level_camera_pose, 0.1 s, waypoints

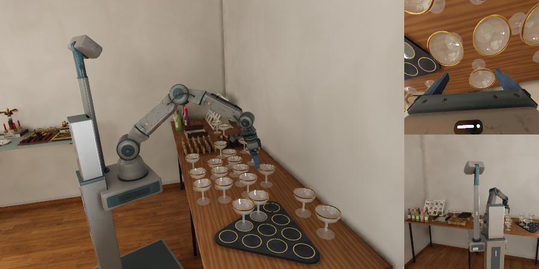R 234 571 1244, 18 98 1, -1 -1 100, 110. Base. Camera 729, -2 31 95, 100 6 0
R559643561518598501499499600110 B500500500

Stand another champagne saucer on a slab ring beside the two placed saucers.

R560643575519598501499499600110
